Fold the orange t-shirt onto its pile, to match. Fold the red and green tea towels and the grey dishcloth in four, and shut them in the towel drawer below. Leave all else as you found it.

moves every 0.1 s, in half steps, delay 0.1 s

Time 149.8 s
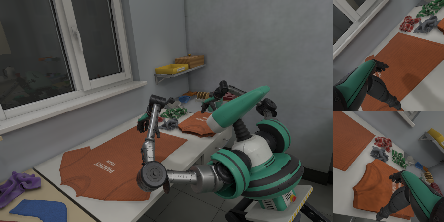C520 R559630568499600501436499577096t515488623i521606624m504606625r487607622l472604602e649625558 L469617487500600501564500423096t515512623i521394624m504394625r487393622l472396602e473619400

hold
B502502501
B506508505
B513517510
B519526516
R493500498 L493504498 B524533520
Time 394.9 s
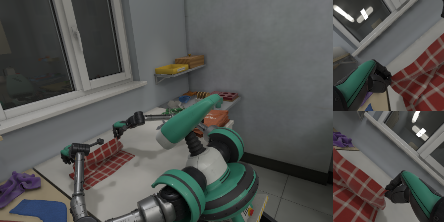C520 R409632521461590520420456540000t513544624i521550626m505552626r487547622l472549610e523624537 L371632467470590532562543435000t515448620i521443626m504449624r487451622l473449610e423638363

R470440527507496512500 L467438526508500510500
R468440527505496513500 L465440526510500509500
R466442528504496511500 L464442529510500509500
R464444529506496510500 L464444529510498509500
R464444529507496512500 L462444530510498509500
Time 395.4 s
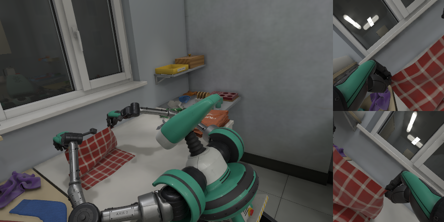C520 R400617528452585522423447535000t513544624i521550626m504552626r487547622l472549610e519620533 L361617474464585538558553438000t515449620i521443626m504449624r487451622l473449610e420634374

R463448531505496513500 L460448530510500509500
R462450534505496513500e481484479 L459450533511500511500
R460452535505496513500 L459454533511500511500
R463456531505496513500 L461458532508500510500
R468462527504496511500 L466462528507498508500
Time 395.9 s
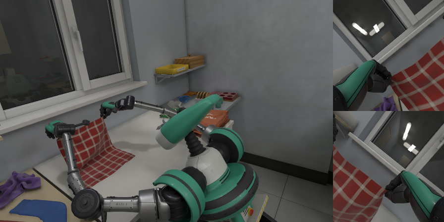C520 R390605536443579524427438530000t513544624i521550626m504552626r487547622l472549610e513617527 L351605483458579545554562442000t515449620i521443626m504449624r487451622l473449610e419630387

R474472523504498509500 L474470521507498506500
R482480515503498507500 L482480514504500505500
R490490508 L490490506503500503500
hold
hold
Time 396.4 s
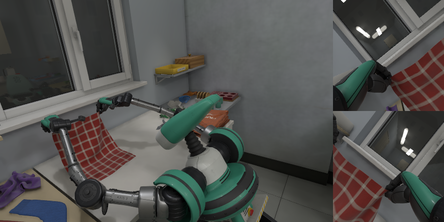C520 R385600540439576524430435528000t513544624i521550626m504552626r487547622l472549610e510616523 L346600487455576547552565445000t515449620i521443626m504449624r487451622l473449610e419628393

hold
L502498499
hold
hold
hold
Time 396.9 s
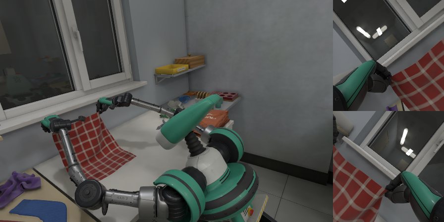C520 R385600540439576524430434528000t513544624i521550626m504552626r487547622l472549610e510616523 L346600487455576547552565445000t515449620i521443626m504449624r487451622l473449610e419628393

hold
hold
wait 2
R497502503 L494502507
R493506509 L488508513
R489516515 L482516520e503498518
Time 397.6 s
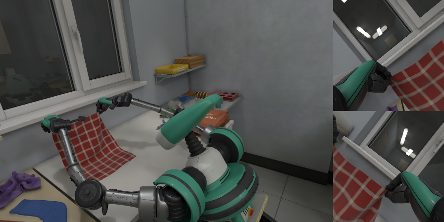C520 R385601540439575524430434528000t513544624i521550626m504552626r487547622l472549610e509616523 L345601487455576547552565445000t515449620i521443626m504449624r487451622l473449610e420628395

R488524518 L481524522e502498516
R491532514 L486532518
R495540508 L492540514
R501542504499500496500 L498542507497500499500
R510538498497500493500 L504538500494500496500
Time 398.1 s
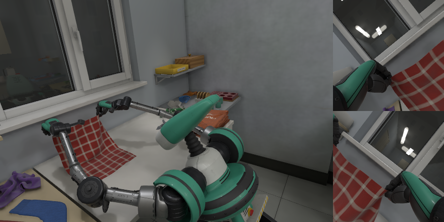C520 R382609544439576524430435528000t513544624i521550626m504552626r487547622l472549610e508621524 L342609492455576547552565445000t515449620i521443626m504449624r487451622l473449610e419630396

R524524484497502493500e521502522 L520522486493500494500
R536510471498502494500e535496529 L536510471496500495500
R544500464499502496500 L546502463497500497500
R544508464498502494500 L544510464496500495500
R537520469497502493500 L538518470495500493500
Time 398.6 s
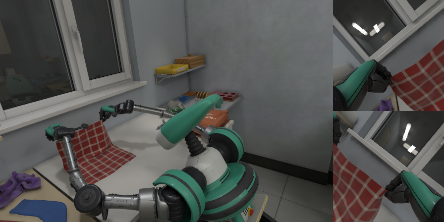C520 R390614538443579524427439530000t513544624i521550626m504552626r487547622l472549610e516621531 L349614486458580544555561442000t515449620i521443626m504449624r487451622l473449610e419633387

R534530472496502491500 L535528474493500494500
R533534474496502491500 L533534474493500494500
R533534474497502493500 L533536474493502494500
R530534473495502493500 L531536475493502494500
R529536476495502491500 L529534476493500494500
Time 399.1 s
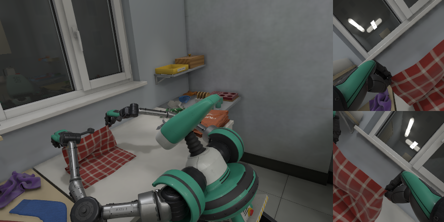C520 R399622531449583523424444533000t513544624i521550626m504552626r487547622l472549610e521624536 L358622480462584540557555439000t515448620i521443626m504449624r487451622l473449610e420637377

R527536477496502491500e514502509 L527534477495500493500
R529536476496502491500 L529536476493500494500
R529534474496502491500 L529536476493500492500
R529536474496502491500 L529536476493500492500
R527536475496504489500 L527536477493500492500
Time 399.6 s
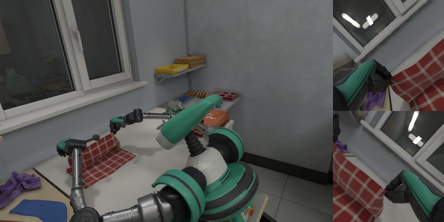C520 R407631525456587521421451537000t513544624i521550626m504552626r487547622l472549610e525626538 L365631473466587535560548437000t515448620i521443626m504449624r487451622l473449610e421640368

R527536477494504490500 L527536477493500492500e509498469
R529534476494504490500 L529534476493502492500
R529536476496506491500 L529534476493502492500
R529536474496506491500e505500502 L530536478491500493500
R529536474496504491500 L529536476491500493500
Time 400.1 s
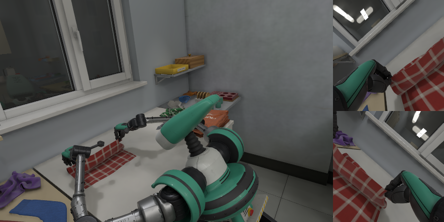C520 R414641519464591519419459542000t513544624i521550626m504552626r487547622l472549610e526628539 L373641467472591529563541433000t515448620i521443626m504449624r487451622l473449610e424640360

R529534476495504491500 L529536476493500492500
R527536477495504491500 L527534477493500494500
R526532477496502491500 L526532479493500494500
R523526481497502493500 L523526481496500495500
R518520485498502494500 L518520485496500495500
